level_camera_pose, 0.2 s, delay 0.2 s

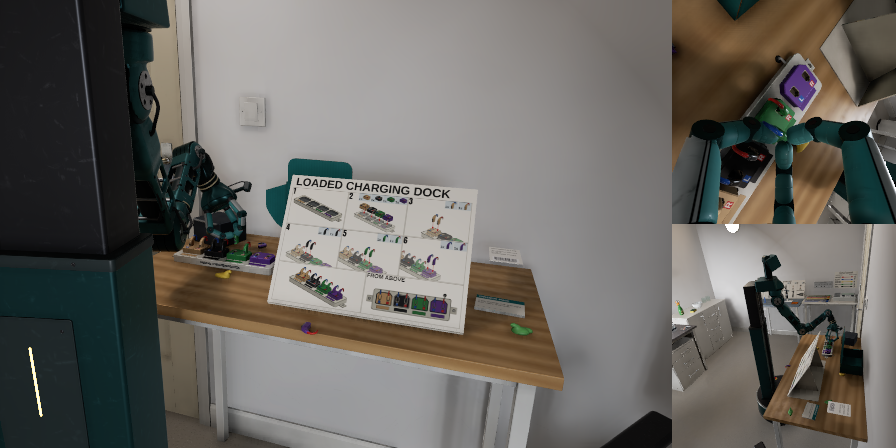R -256 371 1168, 47 82 -32, -11 -30 -95, 8, tips 0 -15 136, 11 6 136, -9 5 134. Base. Camera 446, 1 27 96, 100 -3 0
R436593542547582468489470405008t500500500i500500500m500500500 B500500500

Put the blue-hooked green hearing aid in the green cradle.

R435598541545585473488476404000t500502499i498497498m500499500
